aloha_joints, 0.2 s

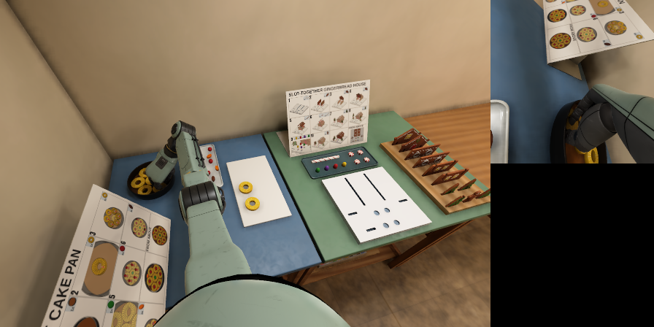R joints -23 52 38 41 -97 -130, 637 390 26, 19 30 -93, -86 52 0, 4, tips 19 40 149, 21 72 151, 8 54 78, -13 50 70. Torso joints 668. Base. Camera 109 6 766, 67 5 -74, 7 -100 0
[-0.408, 0.909, 0.667, 0.718, -1.693, -2.266, 0.03, 0.019, 0.040, 0.149, 0.021, 0.072, 0.151, 0.008, 0.054, 0.078, -0.013, 0.050, 0.070, 0.668, 0.000, 0.000, 0.000]

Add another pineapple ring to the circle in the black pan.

[-0.408, 0.910, 0.664, 0.718, -1.691, -2.267, 0.04, 0.020, 0.039, 0.149, 0.021, 0.073, 0.151, 0.008, 0.054, 0.078, -0.013, 0.050, 0.070, 0.668, 0.000, 0.000, 0.000]
